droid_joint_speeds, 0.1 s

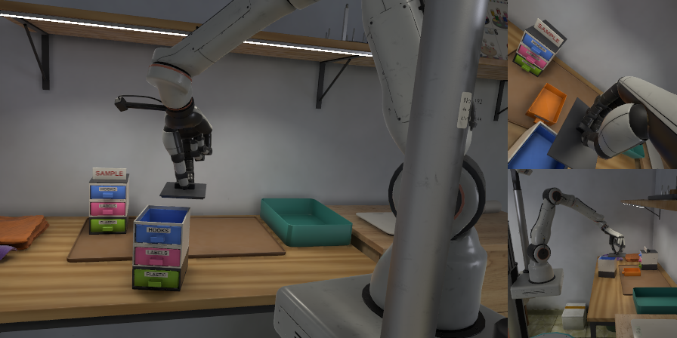R joints -36 16 105 -67 62 65, 606 228 219, 0 -18 -98, 94 -33 6, 8, tips 21 49 176, 34 78 178, 9 78 178, -14 61 79, -31 60 72. Torso joints 507. Base. Camera -335 474 421, 90 -41 -17, -40 -91 7

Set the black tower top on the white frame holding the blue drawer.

[-0.45, -0.02, -0.04, -0.14, 0.53, 0.16, 1.00, 0.000, 0.000, 0.000, 0.000, 0.000, 0.000, 0.000, 0.000, 0.000, 0.000, 0.000, 0.000, 0.000, 0.000, 0.000, 0.000, 0.000, 0.000, 0.00]
